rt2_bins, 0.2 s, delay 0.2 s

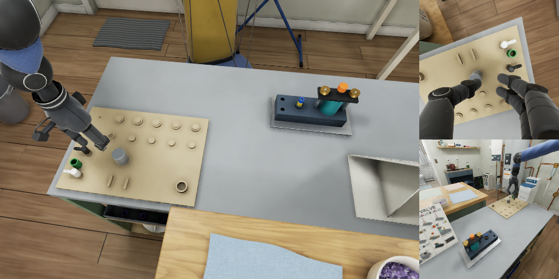R 819 -593 124, 0 0 -100, -72 -70 0, 31, tips 0 -27 177, 15 26 178, -15 26 178. Base. Camera 1214 -357 704, -47 11 -88, 26 96 -2

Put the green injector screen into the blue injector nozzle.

0 128 104 115 129 128 138 204 128 128 128 128 128 128 128 128 128 128 128 128
